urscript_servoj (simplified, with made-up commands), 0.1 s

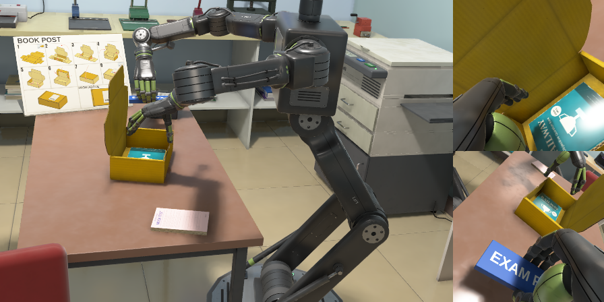R joints 85 47 -104 54 135 -83 -97, 505 -324 114, -11 0 -99, -14 99 1, 41, tips 15 20 124, 21 75 125, 4 76 125, -12 77 121, -27 72 109. L joints 85 28 -109 119 28 -77 101, 464 38 118, 15 -2 -99, -98 10 -15, 96, tips 15 13 123, 21 -104 125, 4 -107 125, -13 -108 121, -27 -103 103. Torso joints 434. Base. Camera 291 1575 762, -4 -91 -40, -100 1 8
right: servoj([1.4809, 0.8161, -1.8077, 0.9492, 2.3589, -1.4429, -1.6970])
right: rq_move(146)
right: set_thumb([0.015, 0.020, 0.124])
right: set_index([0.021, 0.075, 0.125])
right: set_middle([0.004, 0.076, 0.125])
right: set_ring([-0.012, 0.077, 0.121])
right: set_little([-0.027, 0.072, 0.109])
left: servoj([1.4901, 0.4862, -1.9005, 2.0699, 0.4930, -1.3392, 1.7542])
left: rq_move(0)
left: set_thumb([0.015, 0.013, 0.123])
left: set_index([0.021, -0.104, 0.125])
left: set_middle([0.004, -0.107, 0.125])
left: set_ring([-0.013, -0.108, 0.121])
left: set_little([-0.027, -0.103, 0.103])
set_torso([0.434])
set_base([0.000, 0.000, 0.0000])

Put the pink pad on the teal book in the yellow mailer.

right: servoj([1.4792, 0.8160, -1.8076, 0.9476, 2.3590, -1.4422, -1.6998])
right: rq_move(185)
right: set_thumb([0.016, 0.031, 0.122])
right: set_index([0.020, 0.068, 0.124])
right: set_middle([0.004, 0.075, 0.125])
right: set_ring([-0.012, 0.075, 0.121])
left: servoj([1.5365, 0.7112, -1.9809, 2.1664, 0.4518, -1.1168, 1.6089])
left: set_thumb([0.015, 0.017, 0.121])
left: set_index([0.021, -0.111, 0.121])
left: set_middle([0.004, -0.112, 0.123])
left: set_ring([-0.012, -0.112, 0.119])
left: set_little([-0.028, -0.108, 0.100])
set_torso([0.435])
